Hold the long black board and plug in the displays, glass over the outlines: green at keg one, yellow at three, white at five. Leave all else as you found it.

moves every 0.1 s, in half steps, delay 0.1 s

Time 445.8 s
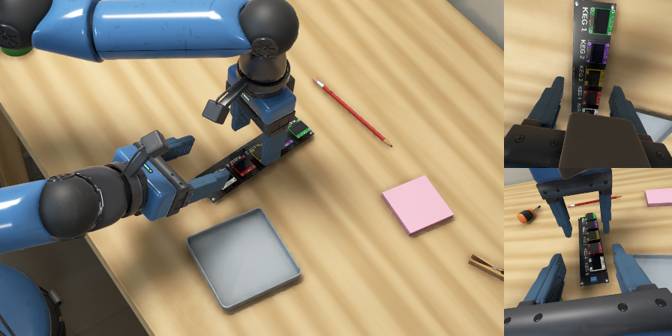C555 R501731415569540560566500425064e386695355 L519739431501600500564500423063e439688441

L500500500500492500500
hold
hold
L500514500
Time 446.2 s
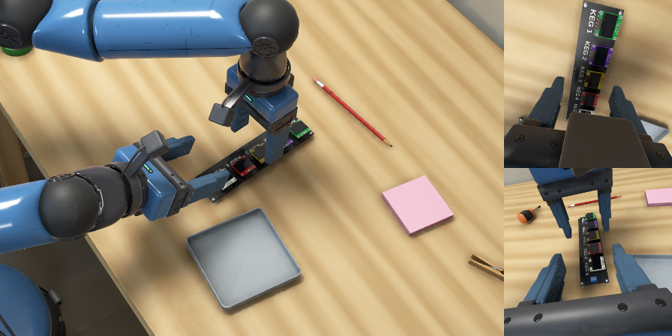C555 R501731415569540560566500425064e386695355 L519739431500600500566500425063e439688441

L500528500
L500532500
L500530500
L500528500
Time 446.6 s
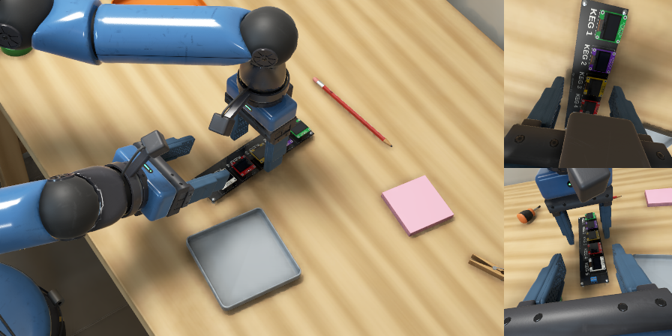C555 R501731415569540560566500425064e386695355 L519745431500600500566500425063e439688441

L498524500
L498512500
L500504500
hold
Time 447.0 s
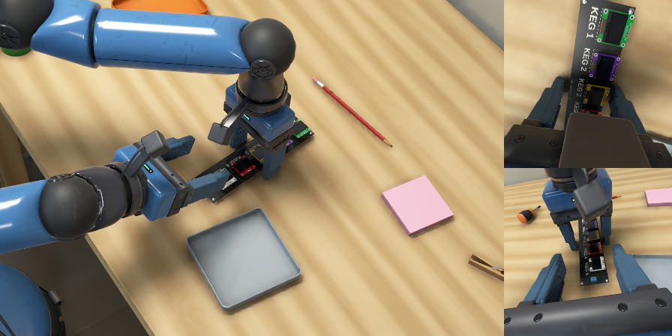C555 R501731415569540560566500425064e386695355 L519749431500600500566500425063e439688441

L500498500500500500476
hold
hold
hold
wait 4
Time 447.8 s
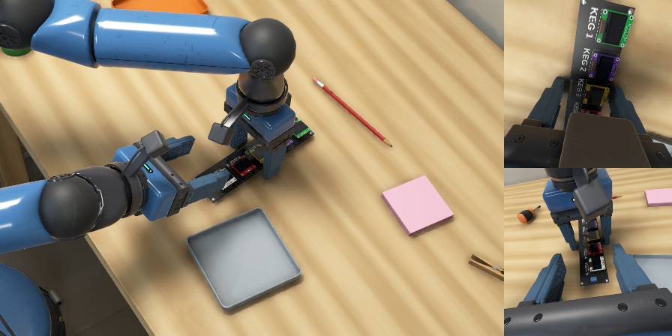C555 R501731415569540560566500425064e386695355 L519749431500600500566500425051e439688441

hold
hold
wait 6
L502494504500510500500
L504488512500522500500
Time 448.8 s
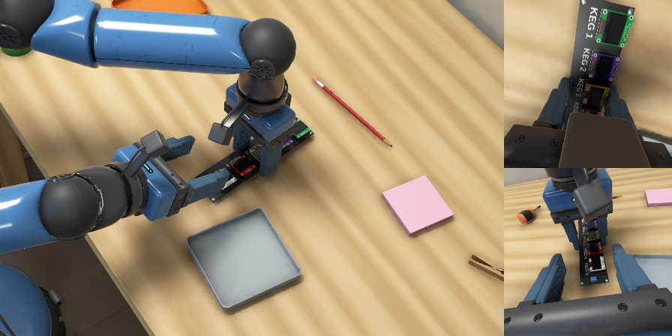C555 R501731415569540560566500425064e386695355 L519748431500600500564500423049e439688441

L507488518500532500500
L507494522500540500500
L507500524500544500500
L509500524500544500500
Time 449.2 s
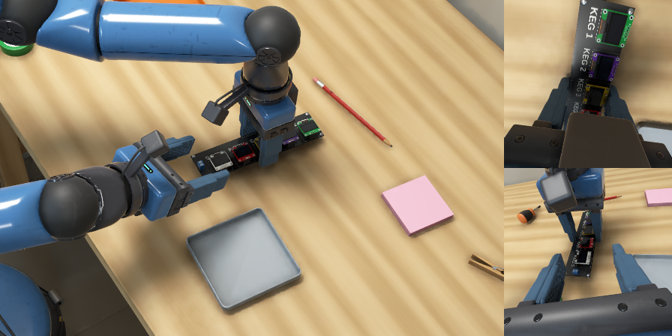C555 R501731415569540560566500425064e386695355 L521747436500600499539499408049e441687442

L509498524500544500500
L507498524500544500500
L507500526500544500500
L509498526500544500500
